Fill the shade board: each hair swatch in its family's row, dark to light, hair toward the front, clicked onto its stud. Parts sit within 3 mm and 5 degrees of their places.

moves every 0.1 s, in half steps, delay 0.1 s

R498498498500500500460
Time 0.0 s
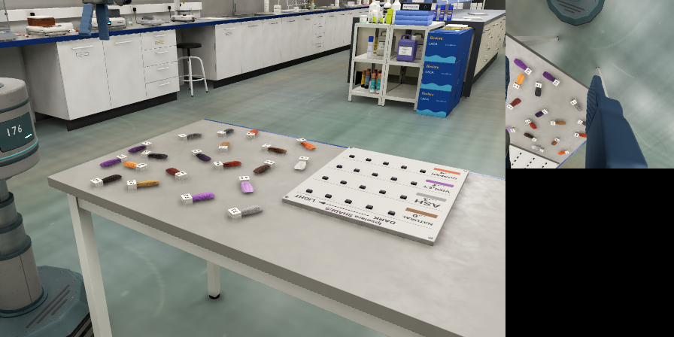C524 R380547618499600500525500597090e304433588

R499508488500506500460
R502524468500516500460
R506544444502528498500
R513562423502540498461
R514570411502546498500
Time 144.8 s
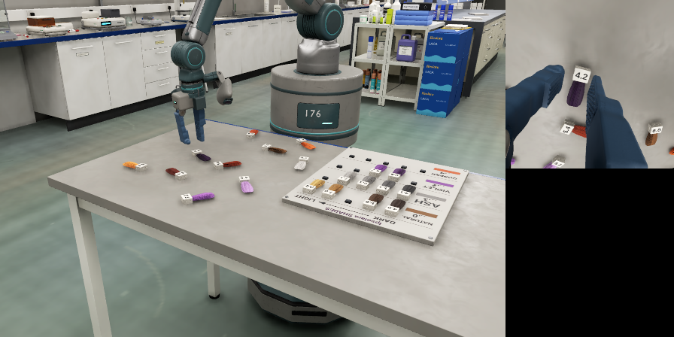C524 R462616564507600506582491557035e499472595

hold
R507522505498498500500
R511548507
R507548507
R502530502
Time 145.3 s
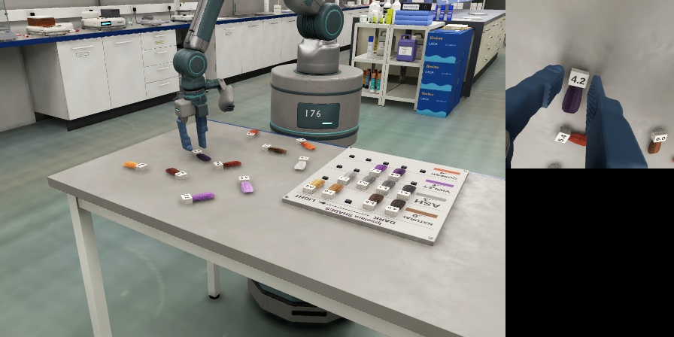C524 R463624565507600505581491557035e497477593

R502514502
R504508502
hold
hold
hold
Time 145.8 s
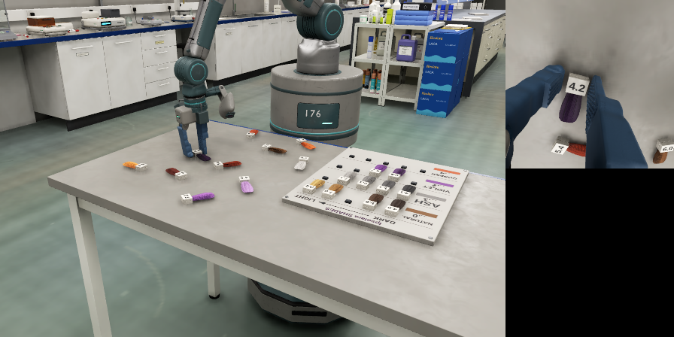C524 R463626565507600505581491557035e496479592

hold
R502496502500500500465
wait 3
R502498500
hold
hold
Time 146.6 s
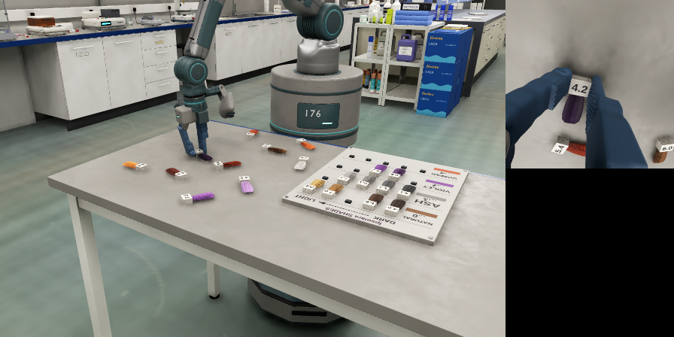C524 R463626565507600505581491557025e496479592

hold
R502478502
R506458501500498500500
R523448493500492500500
R544450483500484500500
R570460472500474500500
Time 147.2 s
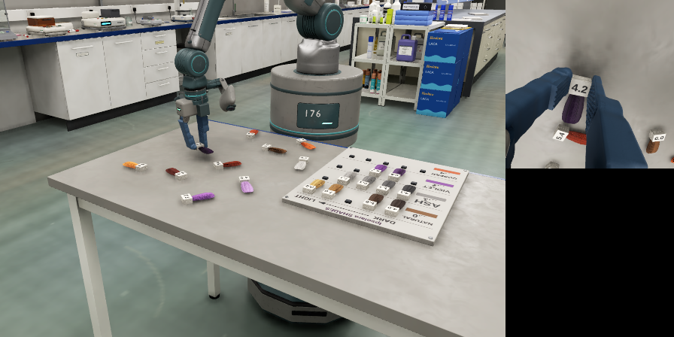C524 R468617563507600505578492562025e502471593

R589472462500466500500
R597484459500462498500
R597490459500462498500
R595496459500462498500
R597498459500462500500
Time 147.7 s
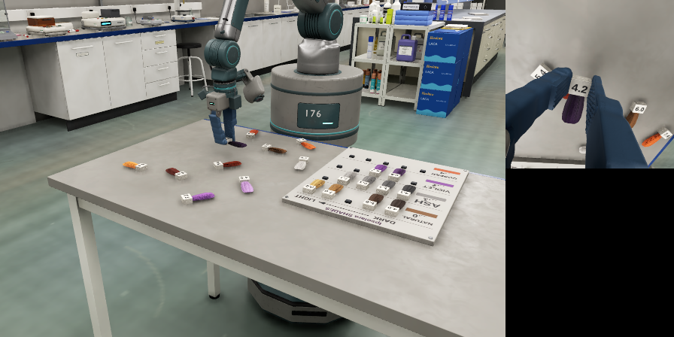C524 R490613553504600508555491583025e518465585

R597498461500464500500
R597496461498464498500
R595496459498462498500
R597498459500462498500
R597498459500464498500
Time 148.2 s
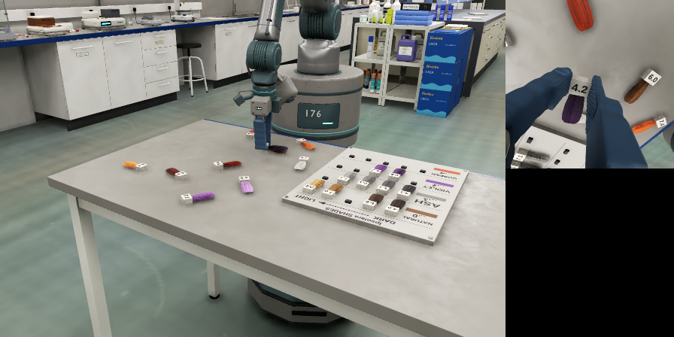C524 R516613542501600509522491597025e535464577

R597498459498464500500
R597498459498464500500
R597498459500462498500
R595498459500462498500
R595498459500464498500
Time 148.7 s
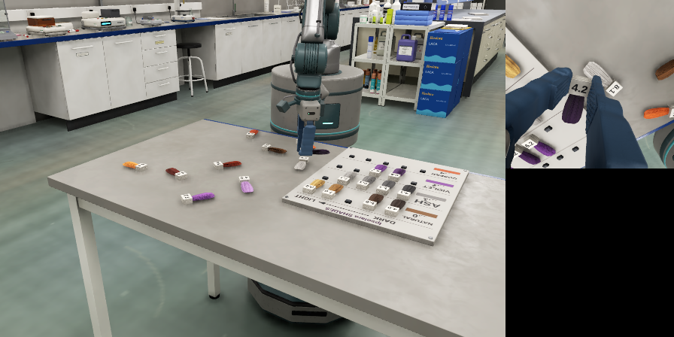C524 R542613530498600509486491599025e553466571

R595496459498464498500
R595496459498462498500
R595498461498462500500
R595498459498464500500
R595496459500464498500
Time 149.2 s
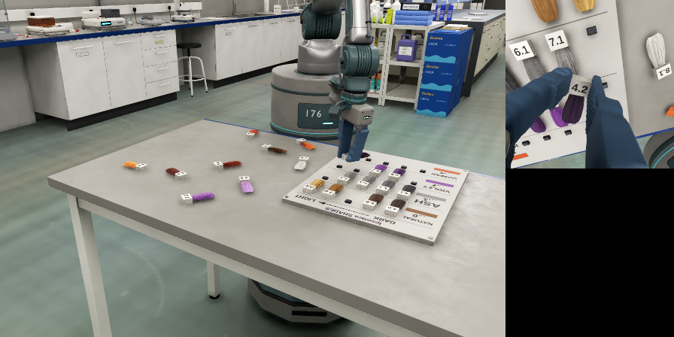C524 R568613518495600508453491588025e570470567

R593496458500462498500
R593498458498462500500
R591500462498464500500
R578506467498470498500
R561516475498476498500
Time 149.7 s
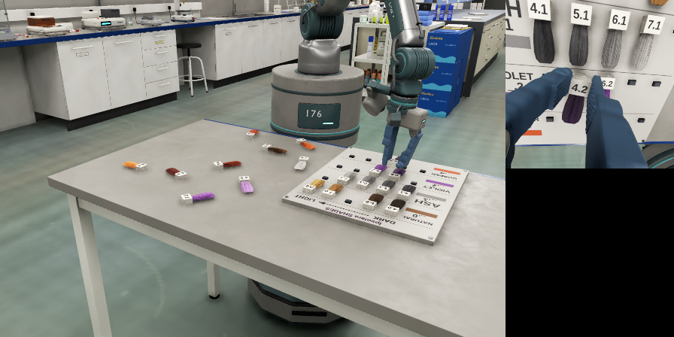C524 R594613507492600506425490566025e585478564

R536526484498484498500
R519528492
R504518498500498500500
hold
hold
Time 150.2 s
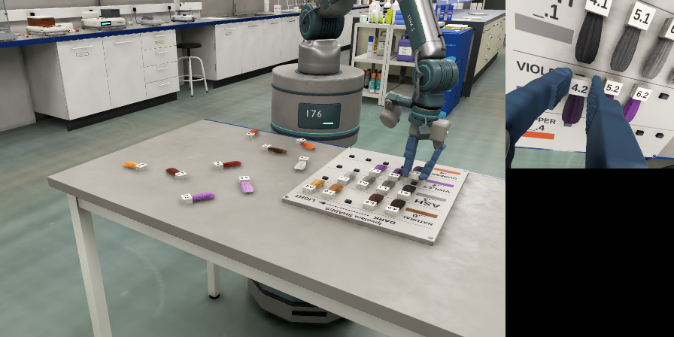C524 R602619503492600505419491558025e588483561

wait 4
R496496502
hold
hold
hold
R500500502
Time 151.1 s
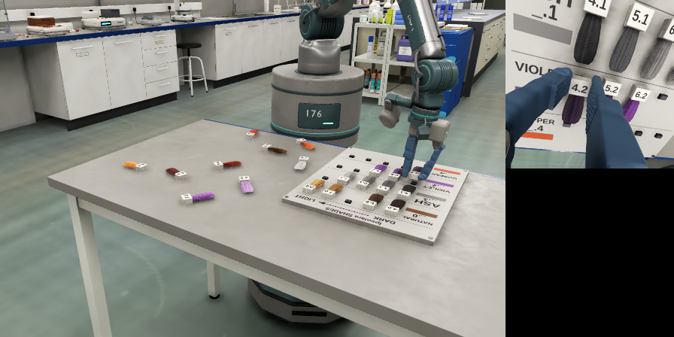C524 R601619503492600505419491558025e588483561

R500504500498500498500
R500508500
R498508500
R500508500
R500508502
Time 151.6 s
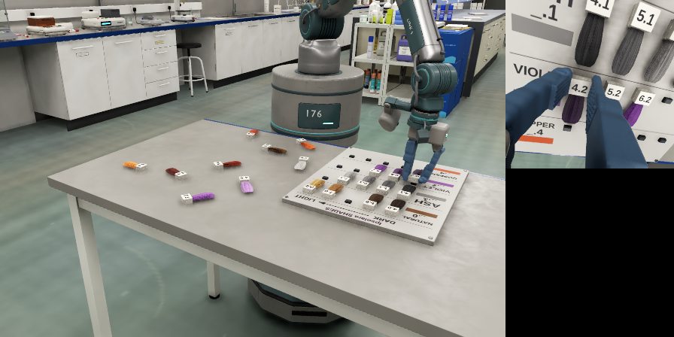C524 R601622503493600504419492558025e588485560

R498508502
R498508502
R498508502
R498512502500498500500
R498516502
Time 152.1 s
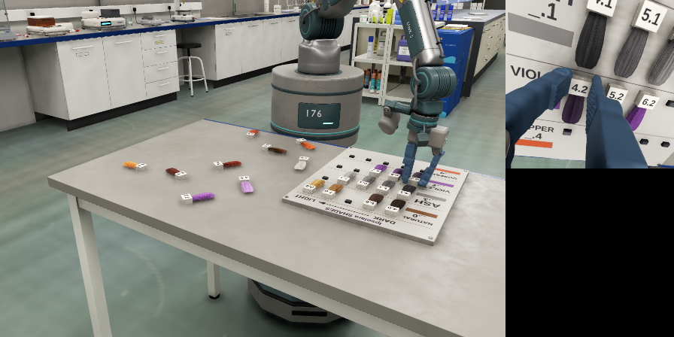C524 R602623503493600504419492558025e588486560

R498522502500500500500
R498524502
R498498502
hold
hold
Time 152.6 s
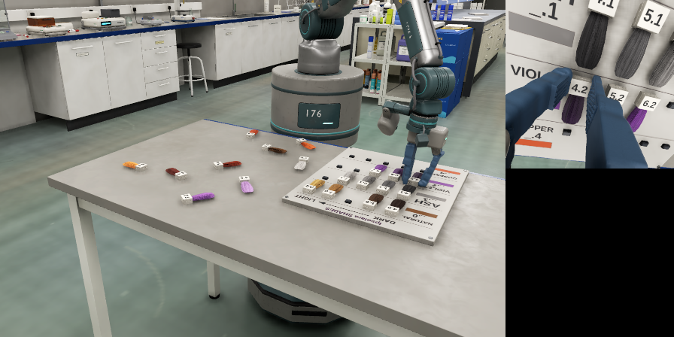C524 R602624503494600504418493557025e588486560

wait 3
R498494502
R498492502
hold
hold
R498492504500502502510
R496494504
hold
hold
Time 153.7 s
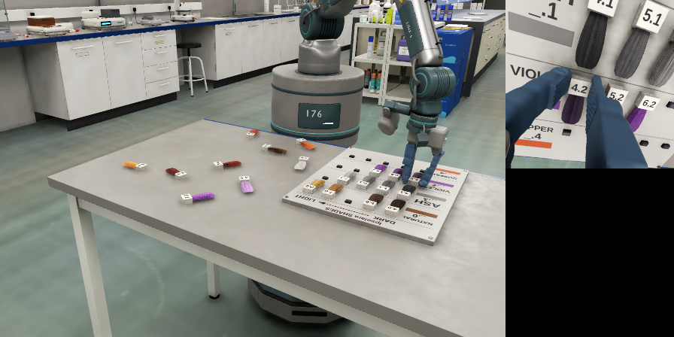C524 R601623503494600503419493558035e588485560

R500498502
hold
hold
hold
R498476502
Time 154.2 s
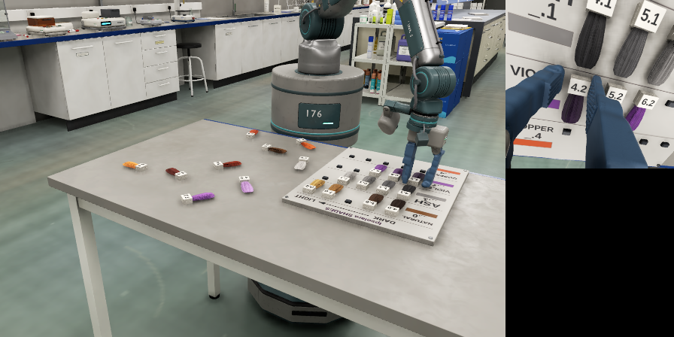C524 R601623503493600504419492558035e588486560

R494454501500502500500
R480444500500514500500
R462452498500528500500
R440470493500544500500
R424488491500556500500
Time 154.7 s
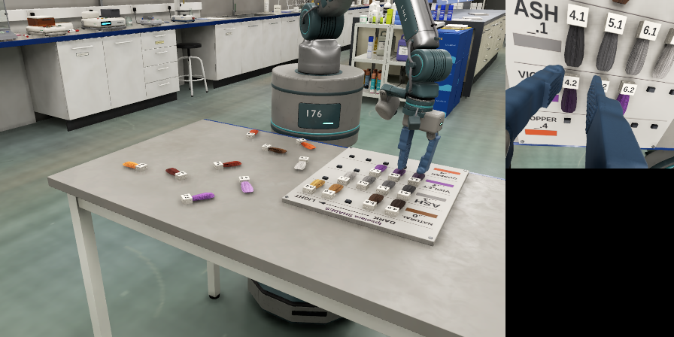C524 R594612502494600505432492573035e583478563

R417496490500560500500
R416496492500562500500
R418496493500562500500
R419498491500562500500
R417498490500562500500
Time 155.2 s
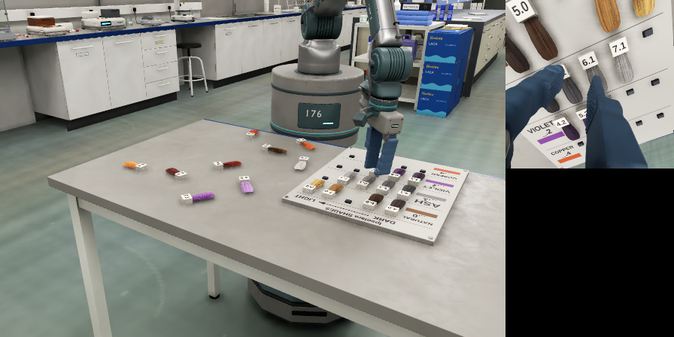C524 R572612499498600508485492599035e569479560

R417496490498562500500
R419496491498560500500
R419496491500560500500
R419498489500562500500
R419498491500562502500
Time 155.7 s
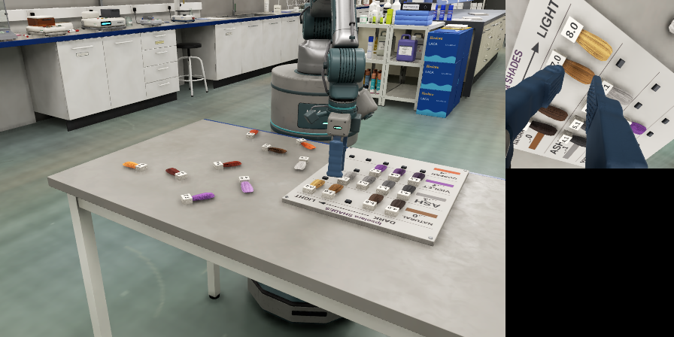C524 R549612495503600508543492590035e554481559

R419496491498560502500
R421496491498560500500
R419496489498562500500
R419498489500562502500
R421496491500560502500
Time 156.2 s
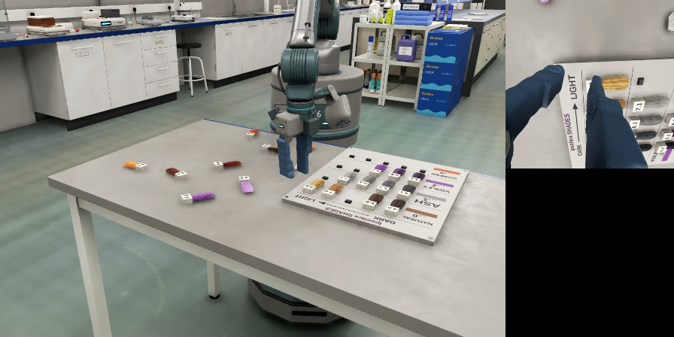C524 R527612492506600505586492551035e541485559

R421496491498560500500
R421496491498562500500
R419498491498562502500
R421496489498560502500
R421496489498560500500
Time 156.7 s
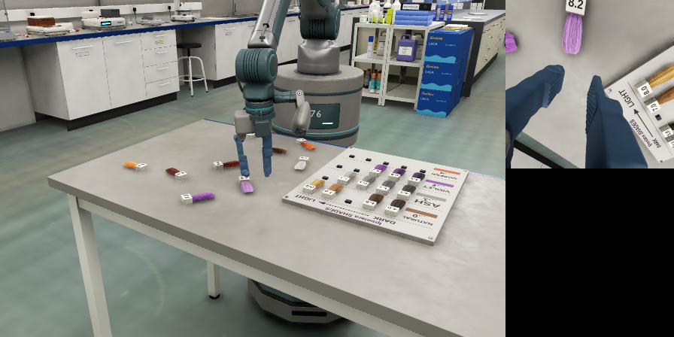C524 R504611489508600500600492494035e528491561

R421496489498562502500
R421498489498562502500
R421496489498562502500
R419496491498562500500
R419496491498560502500
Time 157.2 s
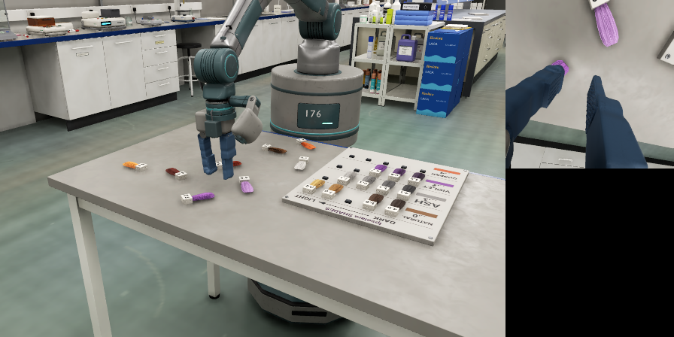C524 R481611485507600495579492439035e517500562

R423496491498560502500
R435496490500554502500
R444498494500544502500
R460510495498530502500
R474520499498520502500
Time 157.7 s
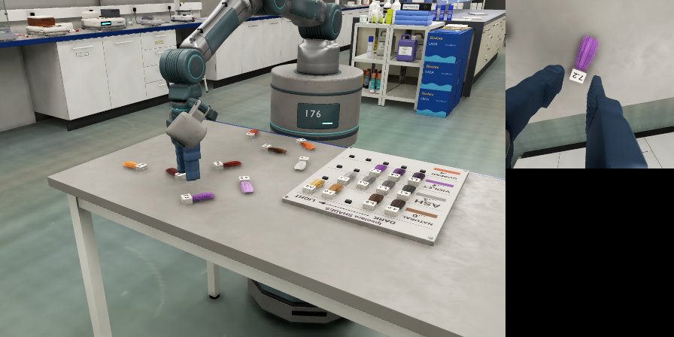C524 R464612482504600493544492411035e510512562

R488516501498510502500
hold
R502494502
R502494502500500500500
hold
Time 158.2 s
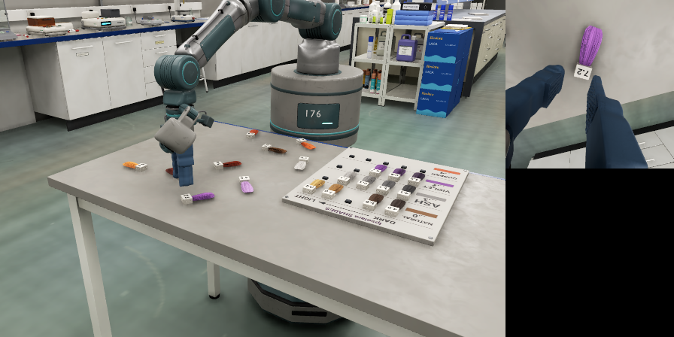C524 R462614482503600492540492409035e509515562

hold
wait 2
R506496503
R508496503
hold
hold
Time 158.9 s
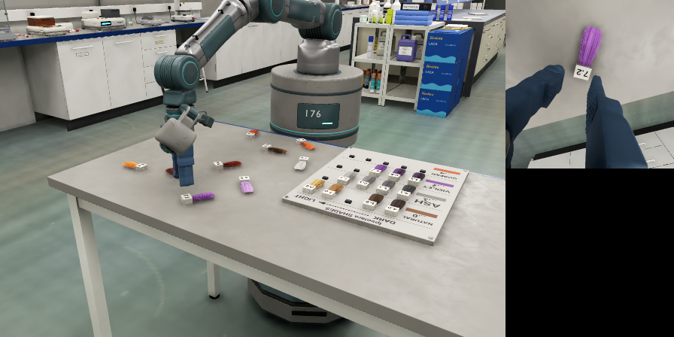C524 R463615482503600492540492409035e509514562

R504496504
hold
R504504502
R506532499
R509556495500500498500
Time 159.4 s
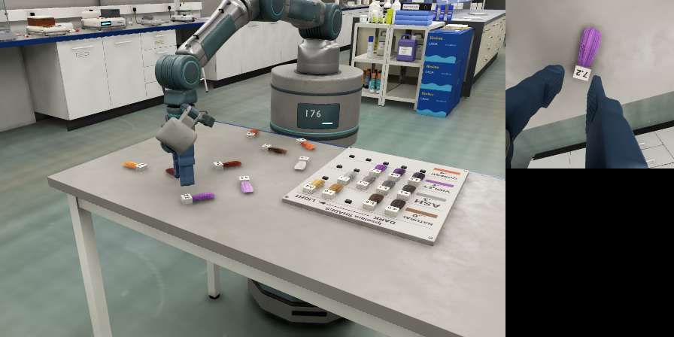C524 R463616482503600492540492409035e509517562

R506552497
R504532502
R502514504
R502506504
hold
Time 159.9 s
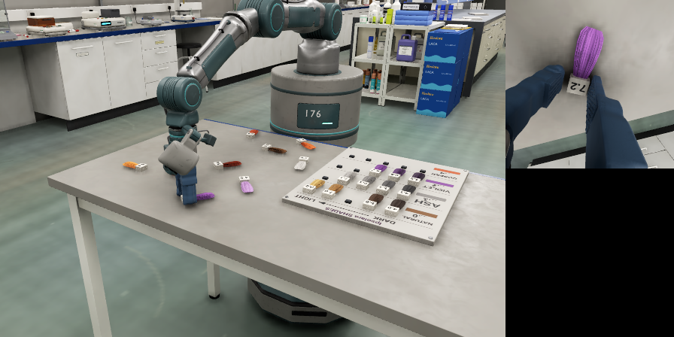C524 R464627481504600492540491409035e508525561

hold
R504496502500502500465
hold
hold
hold
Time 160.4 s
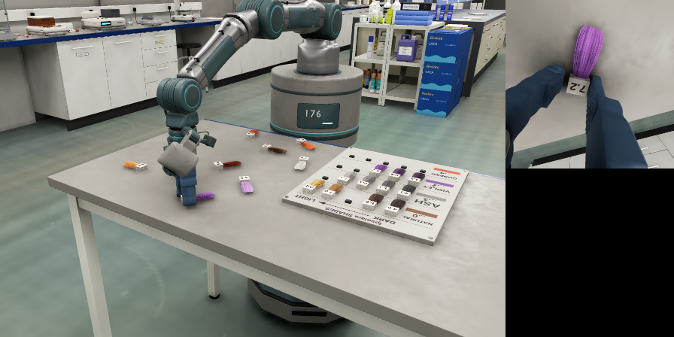C524 R464627481504600492539491408029e508525560

hold
hold
hold
hold
R504478504
R507458505500498502500
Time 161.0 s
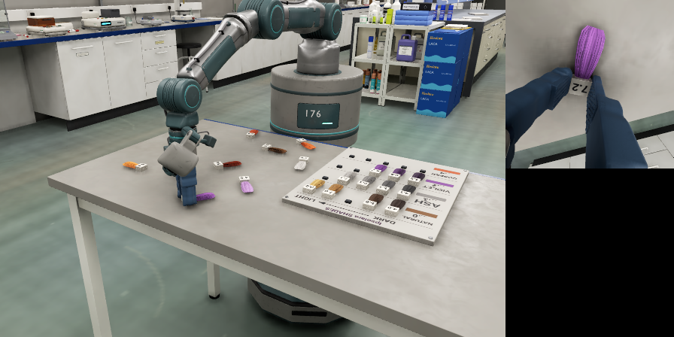C524 R464626481504600492539491408025e509524561

R525444511500496502500
R548448520500494500500
R573456527500490498500
R595470533502488498500
R603480536502486500500
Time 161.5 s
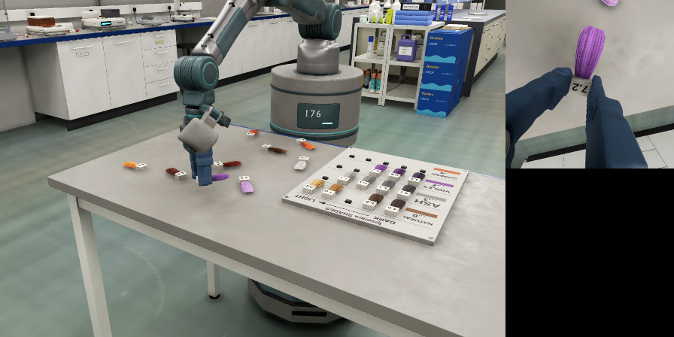C524 R478614486504600492546491411025e516499563

R603488536502486498500
R600492538500486498500
R602496538500486498500
R605496536500486498500
R603498536502486498500
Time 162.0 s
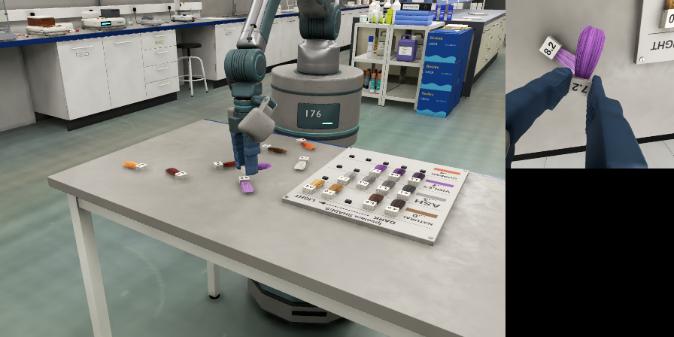C524 R506613496505600493557491418025e529482565

R601498536502486498500
R601498536500486498500
R603496536500488498500
R602496538500488498500
R602498538500486498500
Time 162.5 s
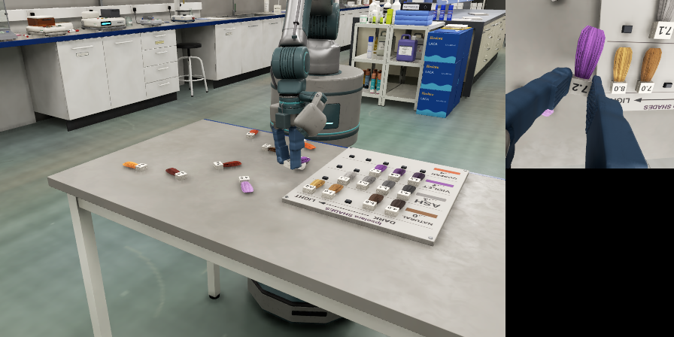C524 R534613506506600494567491426025e544473567

R601498536500486498500
R601498536502486500500
R601498536502486500500
R603496536500486498500
R598498537500488496500
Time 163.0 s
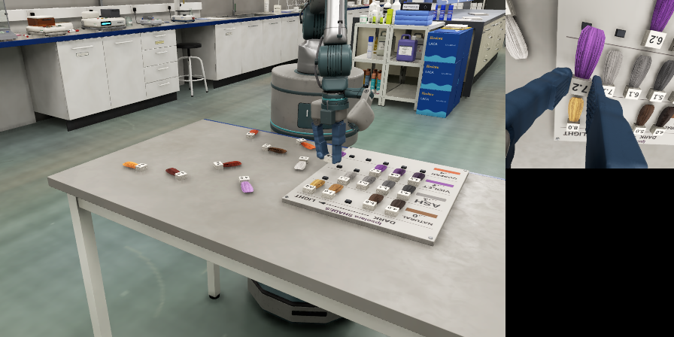C524 R561613515507600495576492436025e559467569

R583508532500488498500
R566518524500490498500
R542526517
R521528508500498498500
R507518505
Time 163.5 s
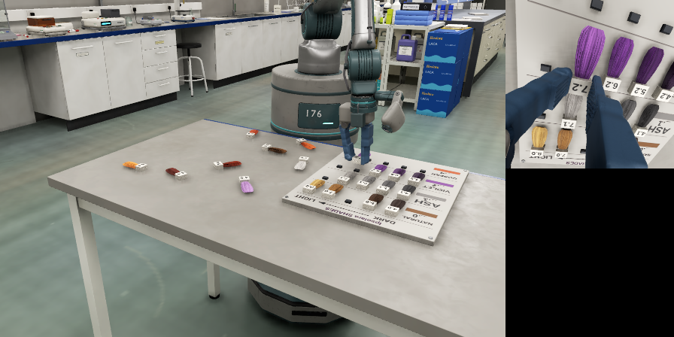C524 R577618521508600496580491441025e568469567

hold
hold
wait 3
R496498502
R496500500
hold
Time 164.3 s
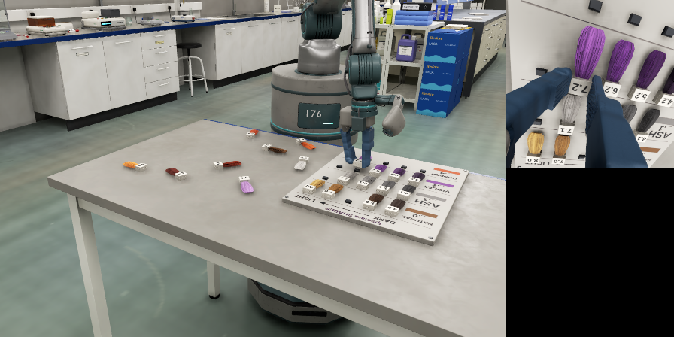C524 R577619521508600496580491441025e568470567

R498498502
hold
hold
R500500502
R498504504498498500500
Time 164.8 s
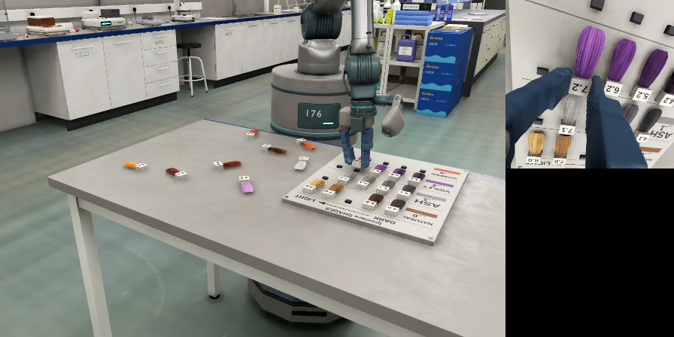C524 R576620521508600496580491441025e568470567

R496506504
R498508504498500498500
R500508502
R500508502
R500508502
